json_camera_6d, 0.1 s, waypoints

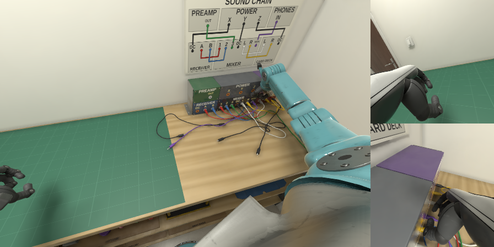R 392 -146 774, -34 31 89, 94 13 32, 9, tips 16 30 106, 18 66 107, 7 44 67. L -444 164 387, 3 29 96, 76 62 -21, 12, tips 17 -28 107, 17 -66 108, 6 -44 74. Base. Head -33 45. Camera 509, 0 -71 -71
{"right": {"position": [0.392, -0.146, 0.774], "rotation": [0.021, -0.943, 0.333, 0.939, 0.133, 0.316], "gripper": 0.009, "thumb": [0.016, 0.030, 0.106], "index": [0.018, 0.066, 0.107], "middle": [0.007, 0.044, 0.067]}, "left": {"position": [-0.444, 0.164, 0.387], "rotation": [0.651, -0.732, 0.201, 0.759, 0.617, -0.207], "gripper": 0.012, "thumb": [0.017, -0.028, 0.107], "index": [0.017, -0.066, 0.108], "middle": [0.006, -0.044, 0.074]}, "base": [0.000, 0.000, 0.000], "head": [-0.577, 0.785]}

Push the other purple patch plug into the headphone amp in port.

{"right": {"position": [0.353, -0.115, 0.736], "rotation": [-0.231, -0.931, 0.283, 0.878, -0.074, 0.474], "gripper": 0.012, "thumb": [0.017, 0.028, 0.107], "index": [0.018, 0.066, 0.108], "middle": [0.006, 0.044, 0.074]}, "left": {"position": [-0.444, 0.164, 0.387], "rotation": [0.659, -0.725, 0.199, 0.752, 0.625, -0.212], "gripper": 0.012, "thumb": [0.017, -0.027, 0.107], "index": [0.017, -0.066, 0.108], "middle": [0.006, -0.044, 0.074]}, "base": [0.000, 0.000, 0.000], "head": [-0.579, 0.785]}
